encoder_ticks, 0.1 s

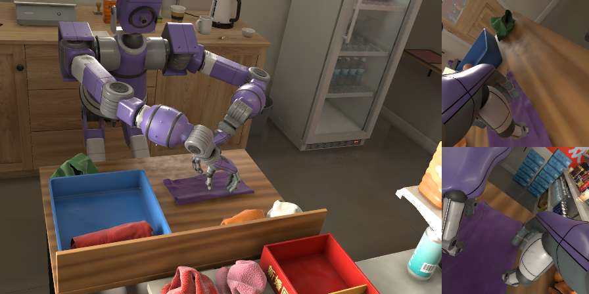R joints 117 -10 -95 39 118 -57 -50, 576 193 44, 0 0 -100, 1 100 0, 48, tips 15 15 124, 21 79 125, 4 78 125, -13 79 122. L joints 87 68 -61 115 98 -58 -57, 466 190 44, 24 0 -97, -1 100 0, 48, tips 15 -15 124, 21 -78 125, 4 -78 125, -13 -78 122. Torso joints 340. Base. Camera 1634 -404 927, -75 41 -52, 39 91 16
3380,1933,966,2491,3388,1403,1478,48,15,15,124,21,79,125,4,78,125,-13,79,122,3041,2823,1355,3356,3163,1393,1401,48,15,-15,124,21,-78,125,4,-78,125,-13,-78,122,340,0,0,2048

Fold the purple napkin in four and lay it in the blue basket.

3352,1926,973,2467,3380,1415,1451,48,15,15,124,21,79,125,4,78,125,-13,79,122,3008,2832,1346,3367,3126,1449,1434,48,15,-15,124,21,-78,125,4,-78,125,-13,-78,122,340,0,0,2048
